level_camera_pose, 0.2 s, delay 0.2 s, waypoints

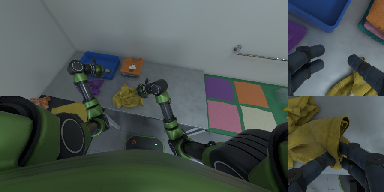R -15 647 348, -11 97 22, 97 15 -18, 0, tips 0 -8 146, 12 5 147, -12 6 147. L -304 606 514, 4 88 47, 97 -14 19, 32, tips 0 25 145, 12 -24 147, -12 -24 146. Base. Head 5 62. Camera 784, 0 88 47, 100 0 0
R496662337489597522597515482000t500500500i500500500m500500500 L424652378504588547597486519032t500500500i500500500m500500500 B500500500 E500500

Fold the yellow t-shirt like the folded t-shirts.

R497659339489597522597516482000t500519490i500484493m500485493 L425651378508587549596481519049t500509500i500491500m500491500 E503500
